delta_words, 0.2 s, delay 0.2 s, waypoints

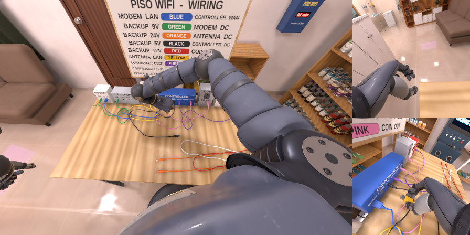R -57 541 460, 1 96 28, 100 0 -4, 10, tips 15 34 125, 25 59 126, 8 59 125, -10 42 56, -22 41 51. L -549 453 99, -12 93 33, 94 0 33, 22, tips 14 -28 124, 23 -65 125, 7 -66 125, -10 -40 66, -22 -39 59. Base. Head -26 54. Camera 628, 0 81 58, 100 0 0

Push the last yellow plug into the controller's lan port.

R down 10 away 30 tipnear 6 cw 1 close 10t504529487i497485494m498486493r500500500l500500500 L right 0 tipaway 0t500500500i500500500m500500500r500500500l500500499
